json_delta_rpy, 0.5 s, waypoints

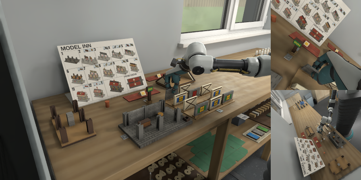R 462 -395 49, 0 0 -100, 65 -76 0, 4, tips 15 36 124, 24 56 125, 7 56 125, -9 40 63, -21 39 57. Base. Camera 544 417 400, 11 -91 -40, -99 -11 -2

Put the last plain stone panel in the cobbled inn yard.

{"arm": {"position": {"x": 27.9, "y": 49.0, "z": 67.7}, "rotation": {"roll": 1.0, "pitch": -0.9, "yaw": 15.5}, "grip": 0.00, "thumb": {"thumb_x": 0.9, "thumb_y": 8.1, "thumb_z": -2.3}, "index": {"index_x": -0.8, "index_y": -3.8, "index_z": -1.4}, "middle": {"middle_x": -1.1, "middle_y": -4.9, "middle_z": -2.0}, "ring": {"ring_x": -0.4, "ring_y": -0.1, "ring_z": -4.0}, "little": {"little_x": 0.3, "little_y": 1.1, "little_z": -3.6}}}
